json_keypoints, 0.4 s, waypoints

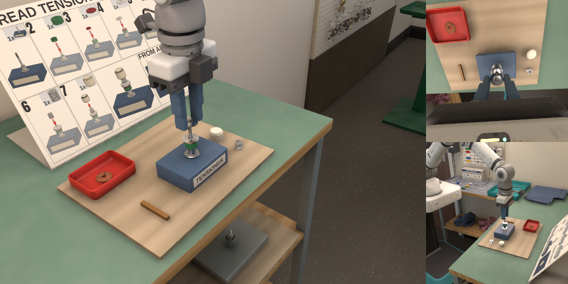R 700 0 122, 0 0 -100, 22 -98 0, 28. Camera 235 309 457, 65 -50 -57, -63 -78 -4
{"arm": {"points": [700.6, 0.4, 241.9, 694.7, 23.5, 121.9, 705.2, -23.4, 122.0]}}

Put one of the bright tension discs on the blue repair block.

{"arm": {"points": [700.9, 0.5, 233.0, 695.8, 21.2, 112.9, 705.3, -21.0, 113.0]}}
